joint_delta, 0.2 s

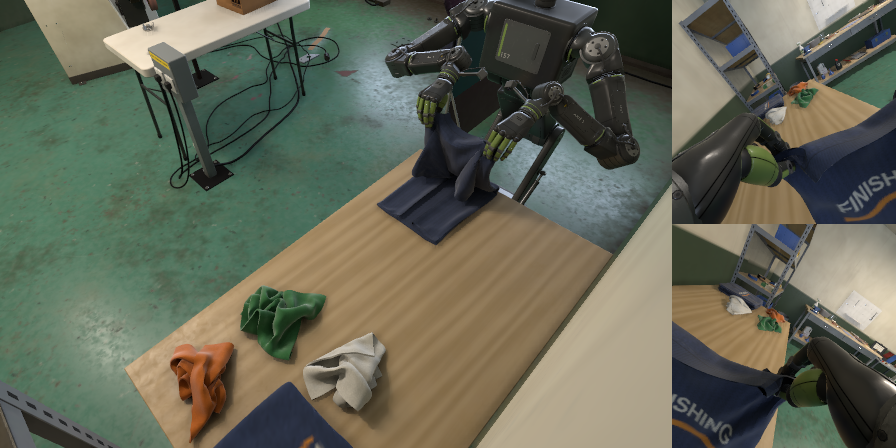R joints 59 30 -61 127 15 -94 73, 494 -51 1036, 38 14 -91, 92 -1 39, 0, tips 16 38 126, 21 53 126, 9 53 127, -12 47 122, -27 49 109. L joints 38 42 -33 133 23 -84 53, 493 165 1036, 39 -15 -91, -92 1 -39, 0, tips 16 -37 125, 21 -53 126, 6 -52 127, -12 -47 122, -27 -49 109. Torso joints 436. Base. Camera 1461 575 1849, -43 -50 -76, -72 69 -5

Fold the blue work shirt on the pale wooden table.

Rt504539480i498479490m496485492r500500500l500500500 L500500500500500500500499t504464482i498520491m499512493r500500500l500499500 B512500500
